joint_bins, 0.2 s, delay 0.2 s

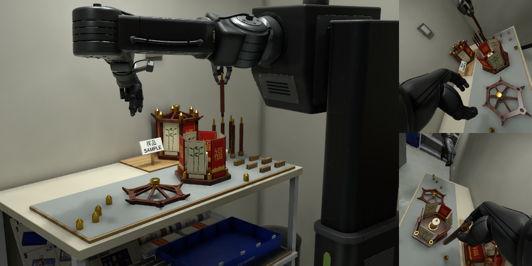R joints 101 42 -103 82 125 -57 -34, 566 -129 328, -12 5 -99, 39 92 -1, 3, tips 13 28 104, 13 50 105, 5 37 54, -8 33 49, -17 31 47. L joints 117 81 -124 122 91 -45 -2, 449 275 285, 0 0 -100, -76 65 0, 43, tips 12 -11 104, 20 -67 105, 6 -67 105, -8 -34 55, -18 -33 50. Torso joints 823. Base. Camera -704 883 507, 79 -57 -22, -58 -81 0

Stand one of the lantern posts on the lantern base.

126 107 131 126 127 130 132 0 128 128 128 128 128 128 128 128 128 128 128 128 128 128 128 128 128 128 128 128 128 128 137 128 128 128 128 128 128 128 128 128 128 128 128 128 128 128 128 128 128 128
